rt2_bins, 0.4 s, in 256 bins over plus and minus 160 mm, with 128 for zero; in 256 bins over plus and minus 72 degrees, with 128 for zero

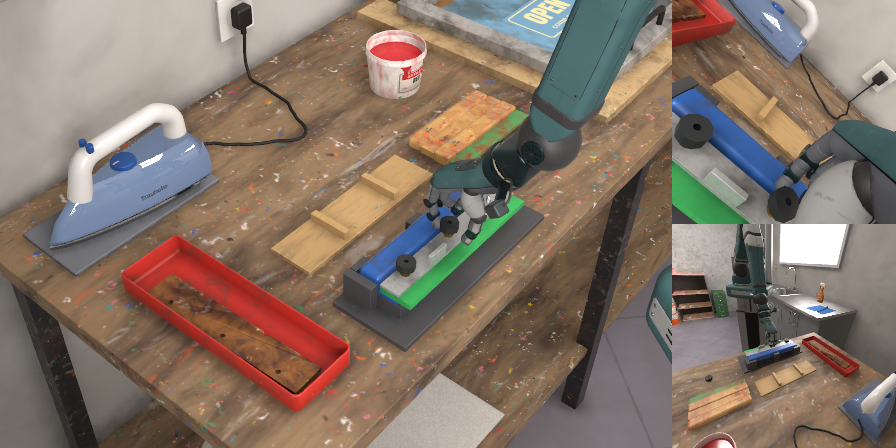R 452 297 82, 0 0 -100, 82 57 0, 20, tips 15 24 124, 17 74 126, 6 44 73. Base. Camera -441 641 955, 72 -14 -67, -20 -98 -1

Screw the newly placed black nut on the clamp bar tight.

0 153 136 128 128 128 126 209 128 128 128 127 127 128 128 128 129 128 128 128
